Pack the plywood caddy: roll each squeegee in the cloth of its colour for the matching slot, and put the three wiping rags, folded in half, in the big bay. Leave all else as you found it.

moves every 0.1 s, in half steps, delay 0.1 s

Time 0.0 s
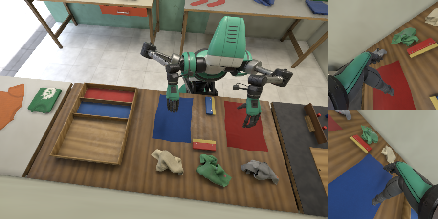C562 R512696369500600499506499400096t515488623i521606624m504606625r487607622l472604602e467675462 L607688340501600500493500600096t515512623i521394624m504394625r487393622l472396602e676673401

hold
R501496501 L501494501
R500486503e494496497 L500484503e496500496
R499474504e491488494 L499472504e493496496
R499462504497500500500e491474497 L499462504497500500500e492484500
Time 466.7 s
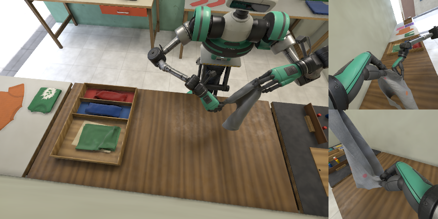C562 R574674352568571515527494404000t516543624i523552626m506548626r487547622l472549609e482662433 L597626350463592511586530541000t513457625i521447626m509447628r488453622l473451610e685649386

R482484499493506513500 L508500494511486506500
R482482499493504513500 L508500494513486504500
R482482499493504516500 L508500494513486504500
R483482500493506516500 L510500493511488506500
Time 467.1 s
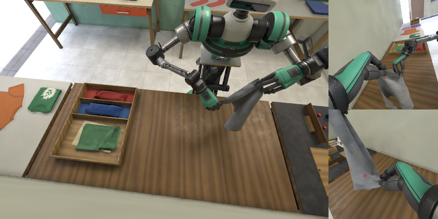C562 R569671352561578509524492403000t516543624i523552626m506548626r487547622l472549609e480659434 L598626349458590515581529552000t513457625i521447626m509447628r488453622l473451610e687649387

R483482500492506514500 L511502494511488506500
R483482500492506514500 L510502496511486506500
R486480500492506514500 L510500496513486504500
R486478500493506513500 L508500494513486504500
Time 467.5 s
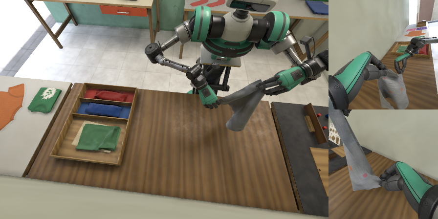C562 R566668351553585501520489403000t516543624i523552626m506548626r487547622l472549609e479656434 L600626348453587518574527561000t513457625i521447626m509447628r488453622l473451610e689651389

R487478499495504514500 L510500493513486504500
R486476497493504516500 L511502494511486506500
R490476499492506514500 L511502494511488506500
R490476499492506514500 L511502494511488508500
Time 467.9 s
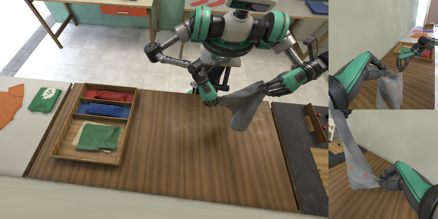C562 R563663351544589495518486403000t516543624i523552626m506548626r487547622l472549609e478653433 L602626346449583521567524570000t513456625i521447626m509447628r488453622l473451610e691651390

R490476499493504516500 L511500494511490508500
R489472497492504517500 L511500494511490508500
R489470497492506517500 L511502491511490508500
R490470496492506517500 L511502491510490510500
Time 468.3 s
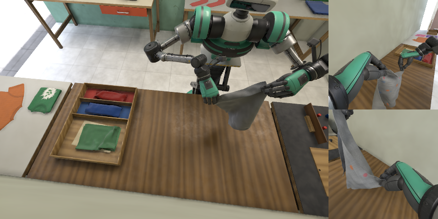C562 R560658350534593488516482403000t516543624i523552626m506548626r487547622l472549609e479651430 L604627345442578523560522577000t513456625i521447627m509447628r488453622l473451610e693653392

R491468497493504516500 L513502493510490510500
R491466497492504517500 L511502494511490508500e516504513
R494466497492506517500 L511502494511490508500
R496466496492506517500 L513502493510490510500
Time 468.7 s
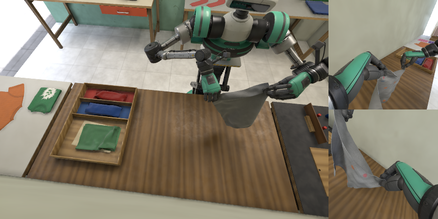C562 R558652349522596482515479403000t516543624i523552626m506548626r487547622l472549609e480649425 L606627343436572524553519583000t513456625i521447627m509447628r488453622l473451610e696654395

R497464497493504516500 L513502493510490510500
R499466496495504517500 L511502494510492510500
R500466497493506518500 L508502494510492510500
R501464496492506517500 L508502494509492508500
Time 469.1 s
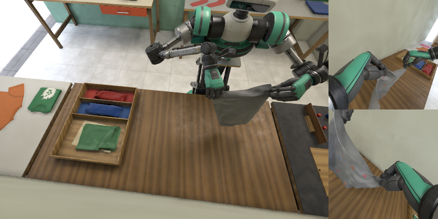C562 R557644348509597477514476404000t516543624i523552626m506547626r487547622l472549609e483645419 L608627342429566525546517587000t513456625i521447627m509447628r488453622l473451610e698656397

R503462494492504517500 L510502493507492507500
R503462494495504517500 L511502494504492507500
R501462496493504518500 L508502494504492507500
R503460497492504517500 L508502494504492507500
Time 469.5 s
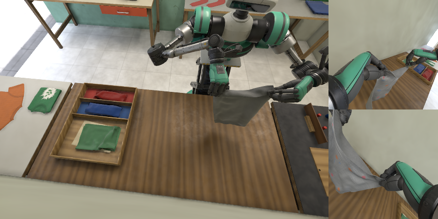C562 R557637347497596472514473405000t516543624i523552626m506547626r487547622l472549609e487641413 L610628341424561523540516590000t513456625i521447627m509447628r488453622l473451610e700658400

R504460496492504517500e515468476 L508502494504492507500
R504464496495502514500 L507502496506492506500
R503470497496502513500 L506502497504494504500
R501478499496502510500 L504500499504496504500
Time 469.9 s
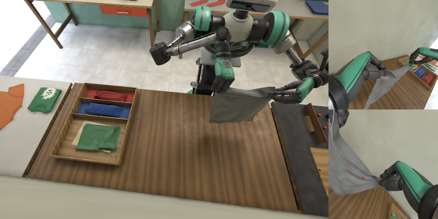C562 R557629346486594468515471406000t516544624i523552626m506547625r487547622l472549609e490635408 L611628339421557521535514593000t513456625i521447627m509447628r488453622l473451610e701659402

R501482499496502507500
L501500499
hold
hold
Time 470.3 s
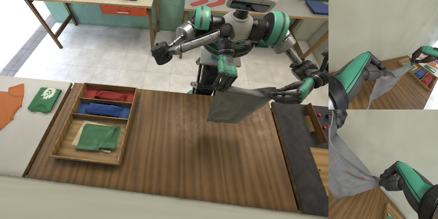C562 R557627346483593467515469406000t516544624i523552626m506547625r487547622l472549609e491633407 L611628339420556521534513593000t513456625i521447627m509447628r488453622l473451610e701659402

hold
hold
hold
hold
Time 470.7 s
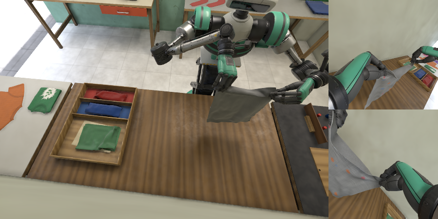C562 R557627346483593467515469406000t516544624i523552626m506547625r487547622l472549609e491633407 L611628339420556521534513593000t513456625i521447627m509447628r488453622l473451610e701659402

hold
hold
hold
hold
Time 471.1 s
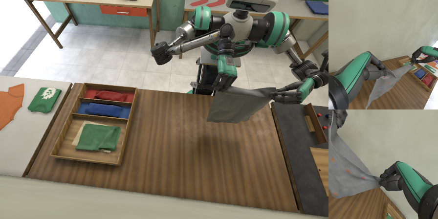C562 R557627346483593467515469406000t516544624i523552626m506547625r487547622l472549609e491633407 L611628339420556521534513593000t513456625i521447627m509447628r488453622l473451610e701659402

hold
hold
hold
hold
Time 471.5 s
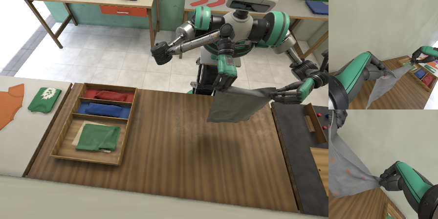C562 R557627346483593467515469406000t516544624i523552626m506547625r487547622l472549609e491633407 L611628339420556521534513593000t513456625i521447627m509447628r488453622l473451610e701659402

hold
hold
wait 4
B500499500
B500495500
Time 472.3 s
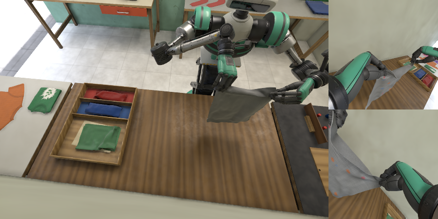C562 R557627346483593467515469406000t516544624i523552626m506547625r487547622l472549609e491633407 L611628339420556521534513593000t513456625i521447627m509447628r488453622l473451610e701659402

L499498501 B500491500
L496498501 B500486500
B500481500
B500476500
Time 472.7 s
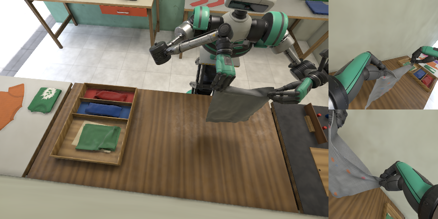C562 R554627346483593467515469406000t516544624i523552626m506547625r487547622l472549609e486633407 L608628340420556521534514593000t513456625i521447627m509447628r488453622l473451610e696659403

B500471500
B500467500
B499463500
B499460500
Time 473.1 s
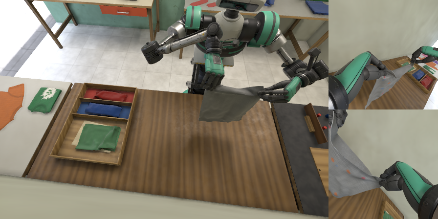C562 R541627347483593467516469406000t516544624i523552626m506547625r487547622l472549609e473633409 L595628341420556521534513593000t513456625i521447627m509447628r488453622l473451610e683659404

B500456500
B500452500
B500448500
B499445500
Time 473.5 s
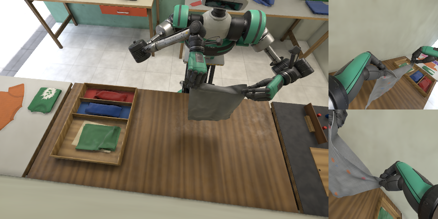C562 R523627350483593467515469406000t516544624i523552626m506547625r487547622l472549609e454633411 L577628343420556521534513593000t513456625i521447627m509447628r488453622l473451610e664659407

B500442500
B500440500
B500438500
B499436500
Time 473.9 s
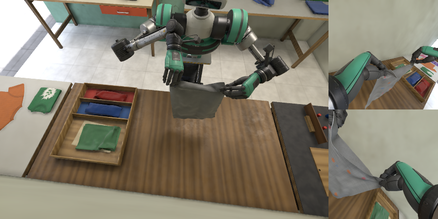C562 R499627352483593467515469406000t516544624i523552626m506547625r487547622l472549609e430633414 L553628346420556521534513593000t513456625i521447627m509447628r488453622l473451610e639659409

B499434500
B500433500
B500432500
B500432500
